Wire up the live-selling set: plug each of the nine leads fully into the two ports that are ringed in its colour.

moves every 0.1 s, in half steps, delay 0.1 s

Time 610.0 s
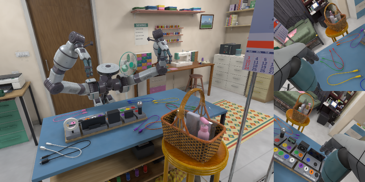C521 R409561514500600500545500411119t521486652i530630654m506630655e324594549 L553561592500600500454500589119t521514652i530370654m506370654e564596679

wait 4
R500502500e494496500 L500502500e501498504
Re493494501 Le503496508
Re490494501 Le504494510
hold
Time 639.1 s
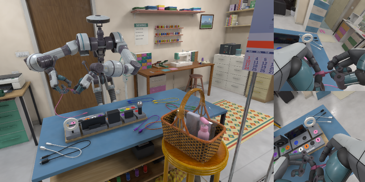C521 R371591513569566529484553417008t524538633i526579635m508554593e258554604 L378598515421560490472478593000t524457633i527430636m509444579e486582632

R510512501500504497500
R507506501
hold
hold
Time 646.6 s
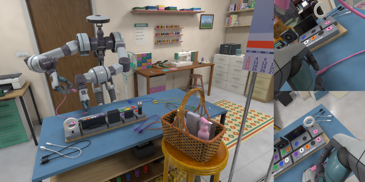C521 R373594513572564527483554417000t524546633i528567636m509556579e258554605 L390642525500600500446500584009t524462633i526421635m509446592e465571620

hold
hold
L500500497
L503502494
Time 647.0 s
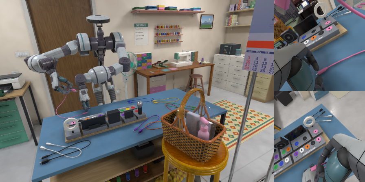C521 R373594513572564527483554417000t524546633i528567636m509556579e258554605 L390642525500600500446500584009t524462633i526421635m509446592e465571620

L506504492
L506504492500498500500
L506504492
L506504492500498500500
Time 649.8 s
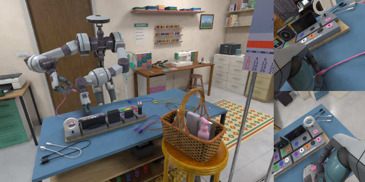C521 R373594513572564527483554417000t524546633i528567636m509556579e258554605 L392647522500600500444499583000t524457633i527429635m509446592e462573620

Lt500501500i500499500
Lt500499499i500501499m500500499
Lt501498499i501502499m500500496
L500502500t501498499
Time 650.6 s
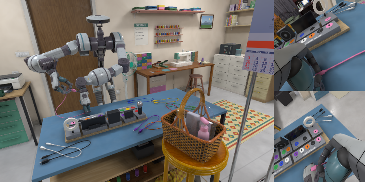C521 R373594513572564527483554417000t524546633i528567636m509556579e258554605 L392647522500600500444499583000t524456633i527430634m509446586e462573620

L500504500m500500496
hold
L500502500m500499498
hold
hold
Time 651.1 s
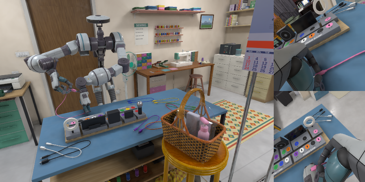C521 R373594513572564527483554417000t524546633i528567636m509556579e258554605 L392647522500600500444500583000t524456633i527431634m509445581e462573620

hold
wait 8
R507496501499492504500 L500488500t501495498i501504499m500500499
R517490506497480508500 L501470501i501505499
R531482509494466511500 L513446507t501494498i501505498m500500498
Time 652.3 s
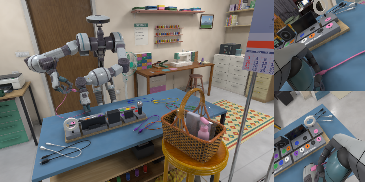C521 R374593514570565529485553416000t524546633i528567636m509556579e258554604 L392646522500600500444500583000t524456633i527431635m509445581e462573620

R541478513493456516500 L527430518499500501500i501506498e551470500
R551474517489446520500 L547420530497500508500m500499499e585472511
R557470520484438521500 L559418540496498518500i501506497e610482526
R559470523482436518500 L571422545494498525500e624494543
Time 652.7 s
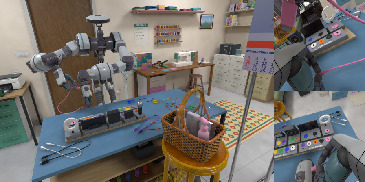C521 R381589517550575544507547412000t524546633i528567636m509556579e267559597 L398632526496600498444499583000t524455633i528431636m509444579e472568620

R559470523480436517500 L572422547491498528500e624498554
R558468524479436516500 L571420545491498528500e619498560
R557470526479436513500 L569424547493498530500e612502567
R555472527477436508500 L571424545493498530500e606502570
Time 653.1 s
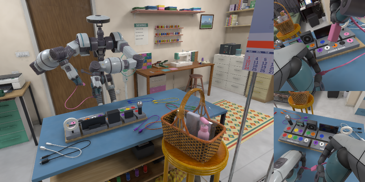C521 R392583522519586548541537417000t524546633i528567636m509556579e281562586 L411616535478597491443494582000t524455633i528431636m509444579e497567630

R555468527475436506500 L572422547491498528500e600500575
R555472530475436503500 L571426548491498528500e595502581
R554470528476438501500 L571424548490498530500e589500584
R552472530476438499500 L569424547490498530500e583498586
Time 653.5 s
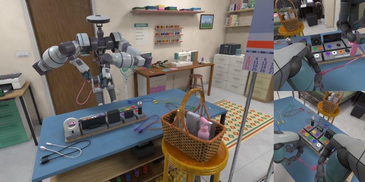C521 R404577528495594532577525441000t524546633i528567636m509556579e294561578 L426598546458589484444488582000t524455633i528431636m509444579e521567649

R551472531476436496500 L569426547490498530500e578500589
R549470530475436491500 L569426544490500530500e571498591
R548472531477438489500 L569426547491500528500e568496593
R547472530479438487500 L569426547491498528500e561494595
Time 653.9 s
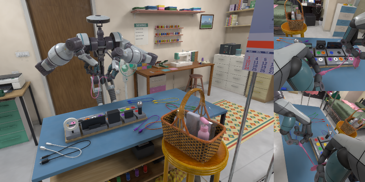C521 R412572533489598513595515472000t524546633i528567636m509556579e300561575 L437585554443579478445484582000t524455633i528431636m509444579e533567663

R545472528480438486500 L568428545491498528500e555492595
R541476524483444483500 L559436540491498525500e546492586
R534482520487452484500 L551446534491500523500e537492574
R521488513493466490500 L535462524494500517500
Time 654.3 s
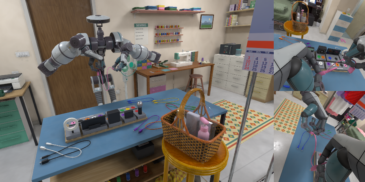C521 R422566538497600496599503511000t524546633i528567636m509556579e306562573 L449570562430566472447480582000t524455633i528431636m509444579e544565681

R513490507496480493500 L523476514496500510500
R507496504499490496500 L508490506499500504500
L501496501
hold
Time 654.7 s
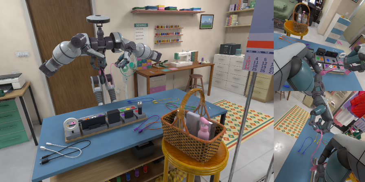C521 R425565539502600493597500525000t524546633i528567636m509556579e309564572 L453565565426561470449479583000t524455633i528431636m509444579e547564689

hold
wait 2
B503500498
B513498492
R500502497 B526496484
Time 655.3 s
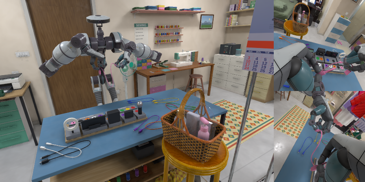C521 R424564539502600493597500525000t524546633i528567636m509556579e309564572 L453565565426561470449479583000t524455633i528431636m509444579e548564689

B539494476
Rt500504498i501495498 B550492469
Rt500503499i501497499m500500501 B559490463
Rm500500502 B564488460
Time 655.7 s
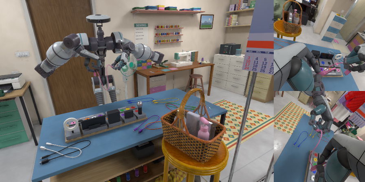C521 R417565521501600493598500517000t524546633i528567636m509556579e305564564 L447565545424561476455479587000t524455633i528431636m509444579e550564666

Rm500500503 B567488458
Ri500496498 B567488458
B565488458
B560489462
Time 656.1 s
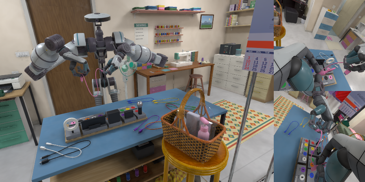C521 R401565492501600493600500506000t524546634i528567636m509555582e296564549 L434565512422561485466478591000t524455633i528431636m509444579e551564621

B553491467
Rt500504498 B542493473
B530495480
Rm500500499 Li501507496 B517498489
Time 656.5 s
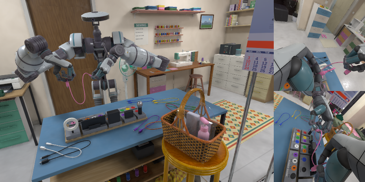C521 R386566470500600494600500496000t524546633i527567636m509555582e285564536 L421566486421561493475478594000t524455633i528431636m509444579e547564580

hold
hold
Rm500500501
hold
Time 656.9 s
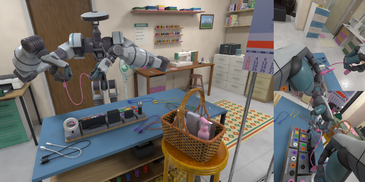C521 R385565470500600493600500496000t524546633i527567636m509555581e285564535 L421565486421561493475478594000t524455633i527431636m509444579e547564577

hold
hold
hold
hold
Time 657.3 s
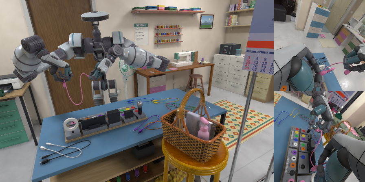C521 R385565469500600493600500496000t524546633i527567636m509555582e285564535 L420565486421561493475478594000t524455633i527431636m509444579e547564578

Rm500499501
hold
hold
R499520499 L499512499
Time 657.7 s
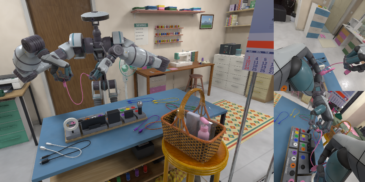C521 R385565470500600493600500496000t524546633i527567636m509555583e285564535 L421565486421561493475478594000t524455633i527431636m509444579e547564577

R499540501m500500501 L500524500
R500572503 L500542503
R500592503 L500554503t501495499
R499618504 L499568501
